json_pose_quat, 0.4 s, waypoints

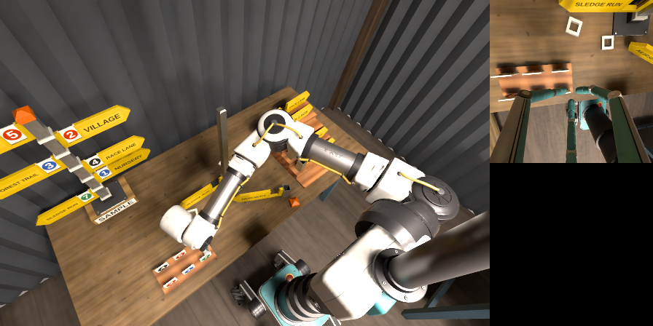R 383 225 144, 0 -14 -99, -54 -83 12, 21, tips 0 -17 199, 15 9 200, -15 9 200. Base. Camera 102 274 1104, 41 -34 -84, -60 -80 3
{"arm": {"position": [0.383, 0.225, 0.144], "rotation": [0.068, 0.957, -0.282, 0.022], "gripper": 0.021, "thumb": [0.000, -0.017, 0.199], "index": [0.015, 0.009, 0.200], "middle": [-0.015, 0.009, 0.200]}, "base": [0.000, 0.000, 0.000]}

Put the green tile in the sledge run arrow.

{"arm": {"position": [0.358, 0.244, 0.117], "rotation": [0.076, 0.965, -0.252, 0.022], "gripper": 0.022, "thumb": [0.000, -0.017, 0.200]}}
